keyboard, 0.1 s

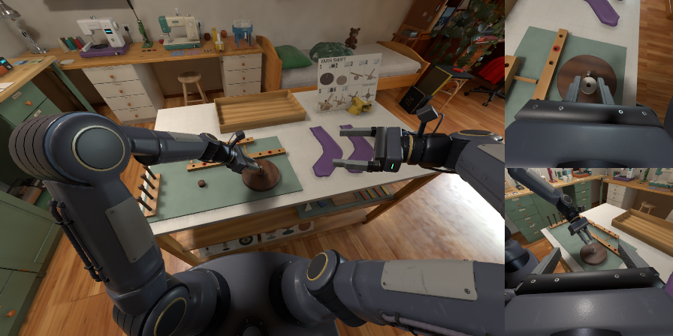R 239 318 326, -84 35 42, 43 -5 90, 110. L 4 526 436, 67 69 26, 36 0 -93, 31. Base. Camera 633, 0 78 62, 100 0 0

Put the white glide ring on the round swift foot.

L> d10 f1 w4 x31
